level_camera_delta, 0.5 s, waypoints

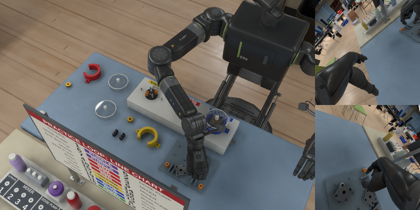R 164 1137 499, 0 100 1, 16 1 -99, 13, tips 15 27 124, 15 67 125, 7 44 74, -10 41 66, -22 39 59. L 517 1021 492, 0 100 0, 52 0 85, 96, tips 15 12 123, 21 -106 124, 4 -106 125, -13 -107 122, -28 -104 102. Base. Camera 1200, 0 81 59, 100 0 0

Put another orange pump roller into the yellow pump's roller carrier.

R506515464499522501501t500500500i500499500m500500500r500500500l500500500 L500500500500500500500 B500500500
